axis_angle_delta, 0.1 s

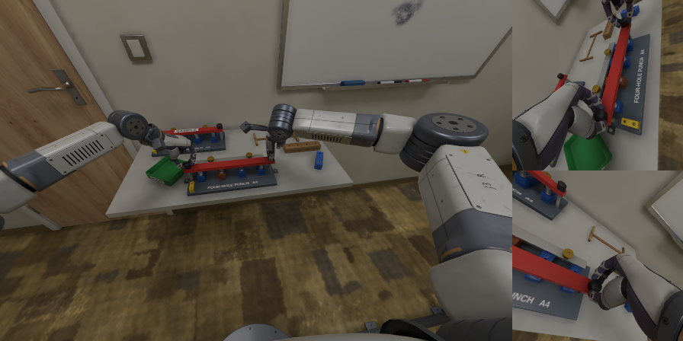R 648 -154 92, -1 -1 -100, 99 -16 -1, 19, tips 16 30 124, 23 64 125, 5 63 124, -10 40 58, -21 40 53. L 647 161 92, 0 1 -100, -65 76 1, 20, tips 15 -29 124, 24 -63 125, 7 -64 125, -9 -40 58, -21 -40 53. Base. Head -9 44. Camera 131 -13 517, 72 -12 -69, -16 -99 0

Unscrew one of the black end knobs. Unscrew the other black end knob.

right position: 0.1 0.0 0.1; rotation: 0.02 0.00 1.00 22.0; gripper: 0.4; thumb: 0.0 2.3 -0.8; index: -0.1 -1.2 -0.4; middle: 0.0 -0.9 -0.4; ring: 0.0 0.1 -0.2; little: 0.0 0.1 -0.2
left position: 0.0 0.0 0.0; rotation: -0.03 -0.02 1.00 22.0; gripper: 0.5; thumb: 0.1 -1.0 -0.3; index: -0.1 0.5 -0.2; middle: -0.1 0.5 -0.2; ring: 0.0 0.0 0.0; little: 0.0 -0.1 -0.1
